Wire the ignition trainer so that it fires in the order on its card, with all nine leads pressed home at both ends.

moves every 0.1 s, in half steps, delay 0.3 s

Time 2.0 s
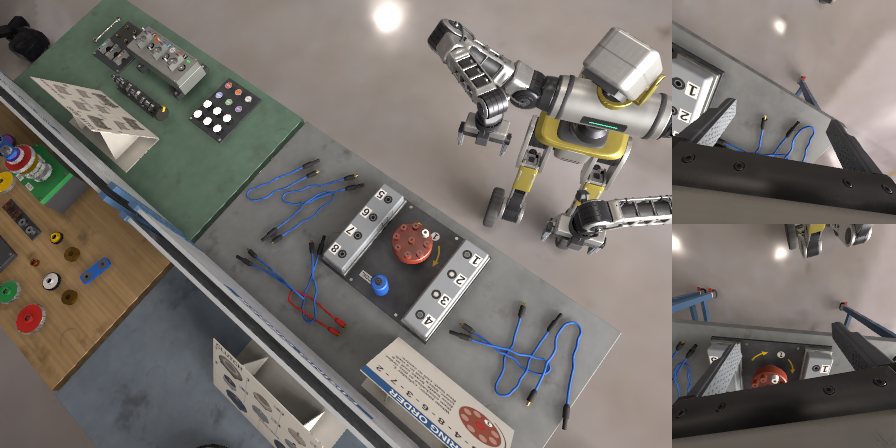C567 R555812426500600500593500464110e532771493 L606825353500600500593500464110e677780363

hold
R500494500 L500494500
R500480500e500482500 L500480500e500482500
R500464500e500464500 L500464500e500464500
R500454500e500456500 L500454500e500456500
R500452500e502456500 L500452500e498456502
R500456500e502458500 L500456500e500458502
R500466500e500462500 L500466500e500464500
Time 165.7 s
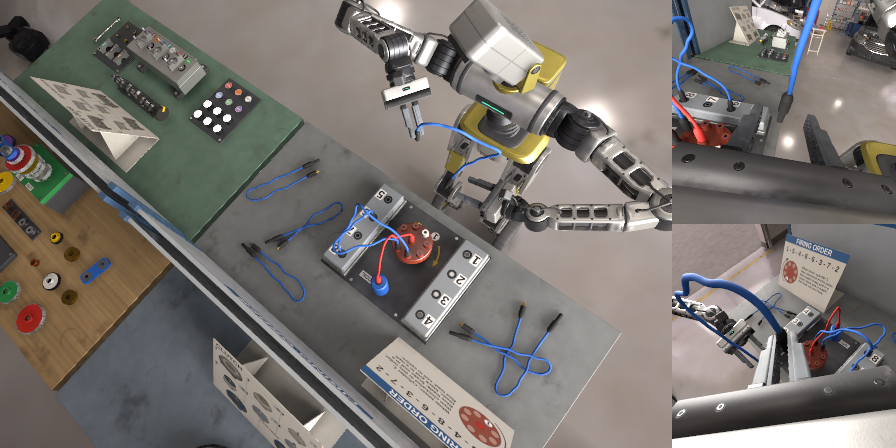C567 R508756406522556420404500473011e467758508 L539814397421525556559506580050e653786360

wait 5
L498500502
L489504510
L478508517
L471508521
L471508521
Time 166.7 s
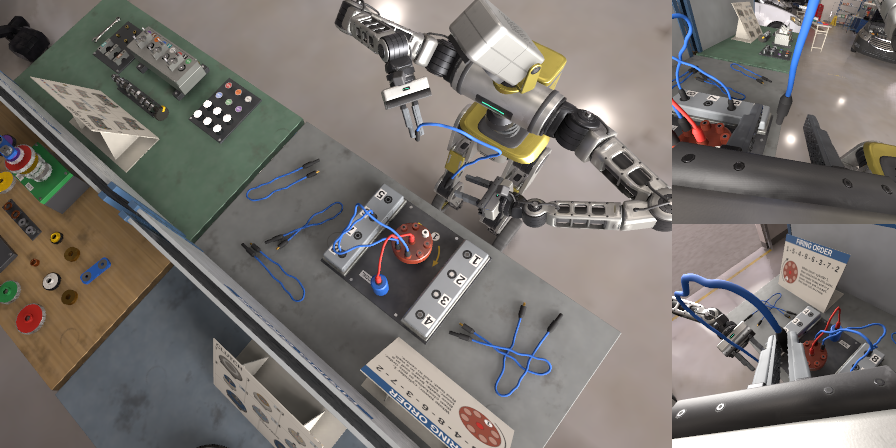C567 R508756406522556420404500473011e467758508 L538815398421527555558507581050e652784360

L474508518
L480508513
L489504508
L496500503502500500460
L500498500502500500460
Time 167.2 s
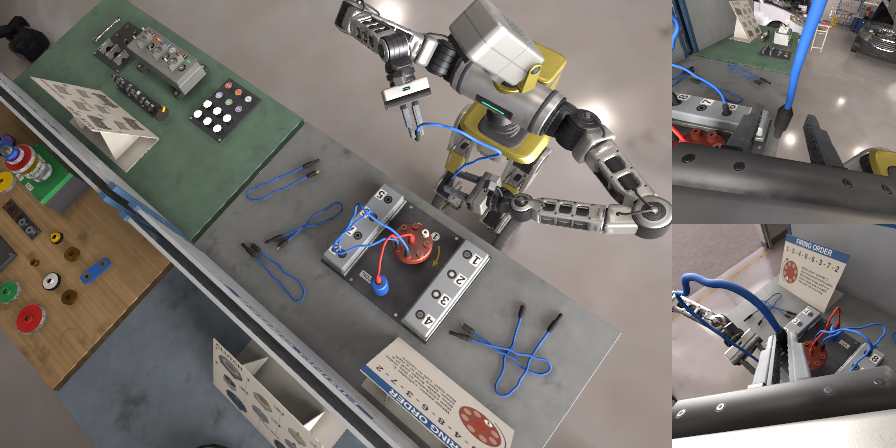C567 R508756406522556420404500473011e467758508 L531817404421527555559507581050e642784355

L500500500500500500460
L500500500500500500483
R500502502500498502500 L500502500500498500500
R499518508503490506500 L499504490498494498500
R499538518508480511500 L495508481497488496500
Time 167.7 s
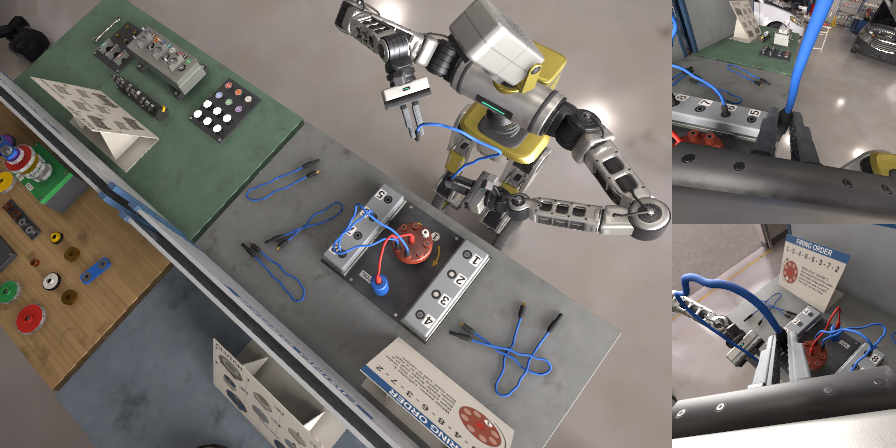C567 R508756406522556420404500473011e467758508 L530817404421526555558506581014e640785354

R494562529511468519500e488528512 L490512471499482494500
R492576538511460521500 L486516464499476492500
R483578547507456505500 L486520458499470490500
R474574553504456487500 L485522452499468490500
R465564548501466469500 L482522450499466490500
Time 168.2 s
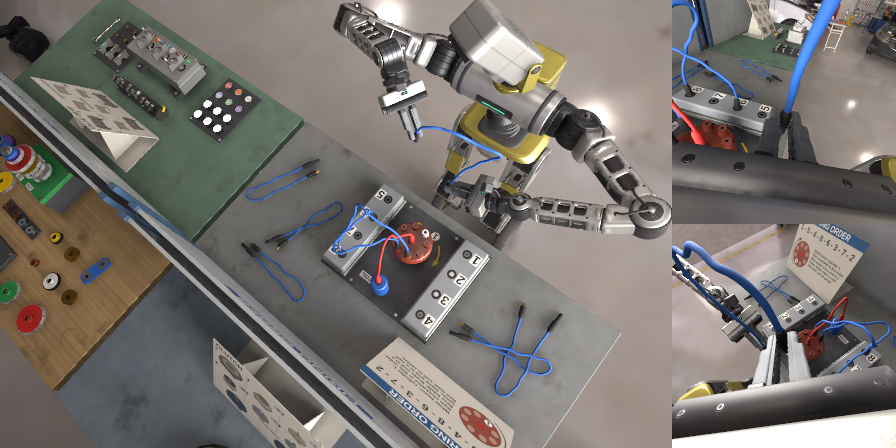C567 R507767411530563429411492455011e465762510 L528820399416530546549505587011e641783355

R465556534500480460500 L484524450500466490500
R473566506499500466500 L486524449500466490500
R483582478499516478500 L488522449500468490500
R492590459497526492500 L489518457502472490500e477486497
R498592450498532502500 L491516465503476491500e479492497
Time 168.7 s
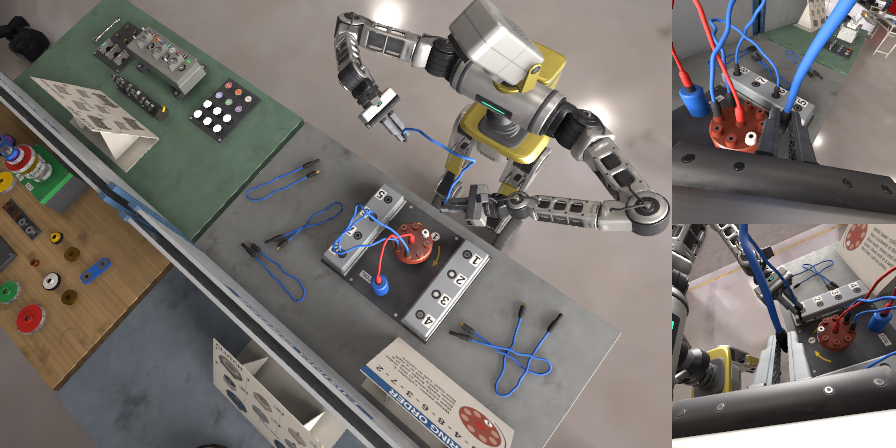C567 R499786422561553442427509432011e461781520 L524826386409538518520502598011e637777355

R502590445499534508500 L494512475501482494500e482492499
R504584445500534510500e490490471 L497508480500488498500e488494500
R505568453500530510500e491482465 L499504490500494498500e494496499
R504554461500524510500e490478463 Le498500500
R503550467499520508500e492478459
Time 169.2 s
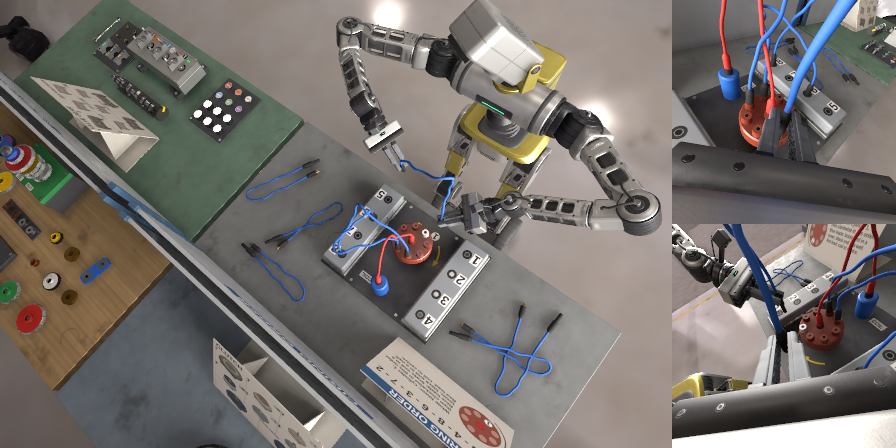C567 R498811410545551427412511453011e461788522 L522830376411545498498500600011e631773354

R503548469501520508500e489496455
R505550467503520506500e486524449
R503550467501520506500e487542451
R500542472499520506500
R501530478499516504500
